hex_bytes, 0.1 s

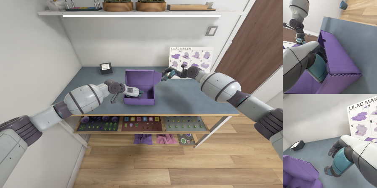R 180 502 713, -78 63 5, 5 -1 100, 46, tips 22 25 153, 30 91 155, 6 92 155. L -51 605 601, 10 80 59, -99 7 8, 55, tips 19 -20 153, 29 -95 155, 5 -96 155. Base. Head 0 45. Camera 1448, 0 70 71, 100 0 0

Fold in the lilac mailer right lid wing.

8008008008008008009CC800800800800800800800800800800800800800800800852800800800800800800800800800800800800800800
